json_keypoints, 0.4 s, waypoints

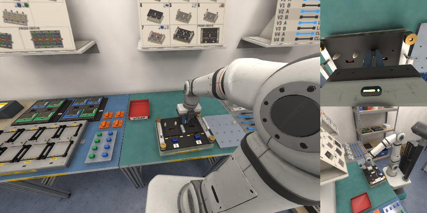R 399 35 75, 1 0 -100, 21 -98 0, 11. Base. Camera 5 155 549, 73 4 -68, 6 -100 0
{"arm": {"points": [397.6, 34.8, 195.4, 395.5, 50.3, 75.4, 402.1, 20.2, 75.4]}, "base": [0.0, 0.0, 0.000]}

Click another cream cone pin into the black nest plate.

{"arm": {"points": [398.0, 34.7, 189.3, 396.8, 45.0, 69.3, 401.0, 25.4, 69.2]}, "base": [0.0, 0.1, 0.000]}
